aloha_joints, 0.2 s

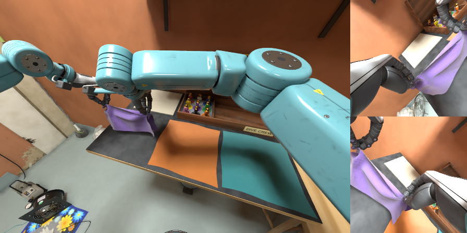R joints 113 -6 -89 83 -115 97 -82, 522 92 141, 0 1 -100, 98 -20 0, 0, tips 15 45 121, 21 57 125, 5 57 123. L joints 106 58 -83 97 86 -64 13, 588 269 141, 0 0 -100, -89 46 0, 0, tips 16 -44 122, 21 -56 124, 5 -57 123. Torso joints 227. Base. Head -3 43. Camera 185 -4 426, 73 -4 -68, -5 -100 0
[1.855, 1.018, -1.452, 1.697, 1.501, -1.122, 0.228, 0.00, 0.016, -0.044, 0.122, 0.021, -0.056, 0.124, 0.005, -0.057, 0.123, 1.970, -0.102, -1.551, 1.442, -2.012, 1.691, -1.439, 0.00, 0.015, 0.045, 0.121, 0.021, 0.057, 0.125, 0.005, 0.057, 0.123, 0.227, 0.000, 0.000, 0.000, -0.051, 0.750]

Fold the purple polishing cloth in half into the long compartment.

[1.890, 1.003, -1.434, 1.675, 1.527, -1.168, 0.218, 0.00, 0.017, -0.051, 0.119, 0.020, -0.049, 0.122, 0.005, -0.056, 0.123, 2.028, -0.106, -1.550, 1.418, -1.956, 1.687, -1.459, 0.00, 0.017, 0.052, 0.119, 0.021, 0.050, 0.122, 0.005, 0.057, 0.123, 0.228, 0.000, 0.000, 0.000, -0.051, 0.747]
